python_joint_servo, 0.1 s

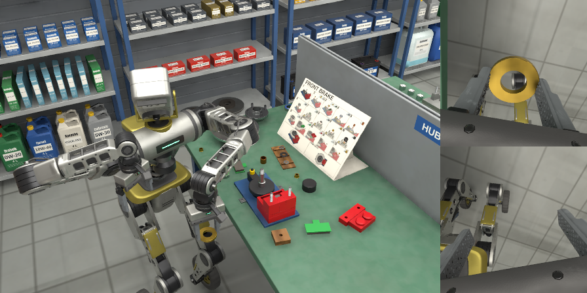R joints 144 63 -104 132 -50 99 50, 260 -221 252, 0 0 -100, 33 -94 0, 104. L joints 107 -6 -98 64 109 -89 54, 455 -92 158, 0 0 -100, -26 -97 0, 55. Torso joints 377. Base. Camera 1239 -586 1149, -66 48 -58, 61 79 -5
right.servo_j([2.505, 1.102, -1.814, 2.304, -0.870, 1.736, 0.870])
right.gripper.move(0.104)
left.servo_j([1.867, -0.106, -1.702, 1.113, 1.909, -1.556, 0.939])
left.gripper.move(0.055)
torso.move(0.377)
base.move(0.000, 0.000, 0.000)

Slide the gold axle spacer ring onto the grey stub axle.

right.servo_j([2.505, 1.099, -1.813, 2.307, -0.870, 1.734, 0.874])
left.servo_j([1.868, -0.102, -1.702, 1.121, 1.909, -1.554, 0.942])
left.gripper.move(0.045)
base.move(-0.024, -0.001, 0.070)
